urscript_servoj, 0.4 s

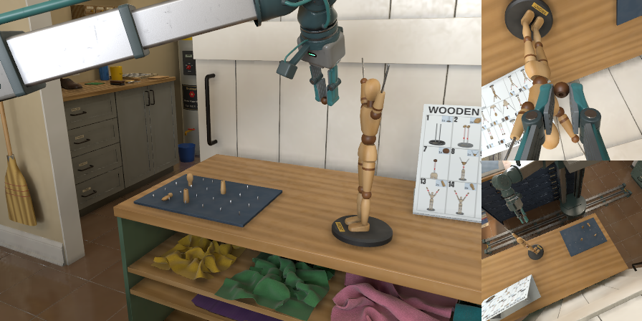R joints 57 104 167 167 27 -87 -34, 589 -641 344, 52 2 -85, 29 94 20, 16. Torso joints 703. Base. Camera -230 -880 474, 84 45 -30, 46 -89 -2
servoj([0.9931, 1.8071, 0.167, 0.167, 0.4659, -1.5149, -0.5986])
rq_move(214)
set_torso([0.703])
set_base([0.000, 0.000, 0.0000])

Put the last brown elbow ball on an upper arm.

servoj([1.0629, 1.8570, 0.212, 0.213, 0.5910, -1.5688, -0.6839])
rq_move(255)
